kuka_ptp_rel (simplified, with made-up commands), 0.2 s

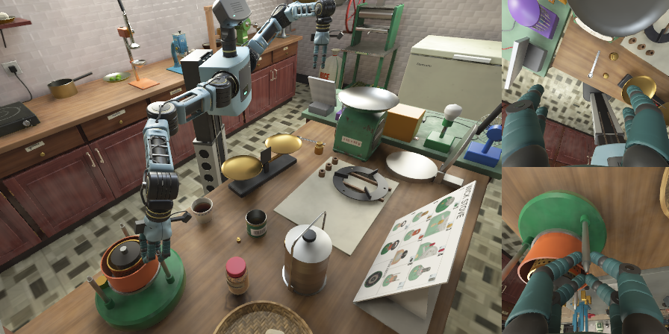R joints 83 117 -92 60 76 -78 -12, 59 -829 199, -24 -29 -93, 74 -67 2, 8, tips 19 -11 131, 19 13 132, -19 6 131, -19 -6 131. L joints 140 41 -114 96 -53 98 -40, 435 183 418, 0 0 -100, 0 -100 0, 112, tips 19 66 131, 19 -66 131, -19 -66 131, -19 66 131. Torso joints 751. Base. Camera 449 -1170 815, -22 76 -61, 97 24 -5

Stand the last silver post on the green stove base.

R: PTP_REL {A1 -0.16, A2 0.05, A3 0.47, A4 0.04, A5 -0.08, A6 -0.30, A7 -0.09}
R: GRIP(14.1)
R: SET_thumb({thumb_x 0.0, thumb_y -3.9, thumb_z 0.3})
R: SET_index({index_x 0.0, index_y 4.8, index_z -0.6})
R: SET_middle({middle_x 0.0, middle_y 4.0, middle_z 0.5})
R: SET_ring({ring_x 0.0, ring_y -5.8, ring_z 0.5})
